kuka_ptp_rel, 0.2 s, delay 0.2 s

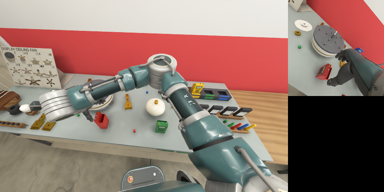R joints 92 -5 -92 104 58 -104 114, 419 194 962, 0 0 -100, 99 -14 0, 82, tips 15 -2 125, 21 95 126, 4 95 126, -13 96 122, -27 96 106. Torso joints 662. Base. Head -9 50. Camera 129 -11 1379, 63 -10 -77, -16 -99 0

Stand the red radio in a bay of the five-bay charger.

PTP_REL {A1 -0.07, A2 0.00, A3 -0.08, A4 0.01, A5 -0.08, A6 0.05, A7 0.04}
